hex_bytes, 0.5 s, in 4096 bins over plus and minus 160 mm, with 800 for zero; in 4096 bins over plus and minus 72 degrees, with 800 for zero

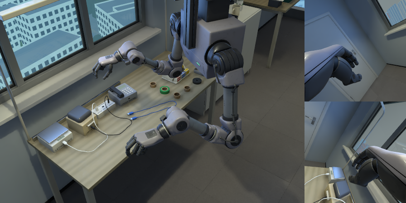R -327 945 1435, -43 89 -17, -86 -46 -22, 28, tips 15 25 124, 22 69 126, 5 68 125, -11 40 66, -27 38 60. L -111 932 847, -48 86 -18, 80 51 31, 29, tips 15 -25 124, 22 -69 125, 5 -69 125, -11 -40 66, -27 -38 59. Base. Camera 1339, -3 62 78, 100 4 0

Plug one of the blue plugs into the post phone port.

5FE301B1A9257FCB8EB48800800800800800800800800800800800800800800800800800800800800800B32800800800800800800800800800800800800800800800800800800
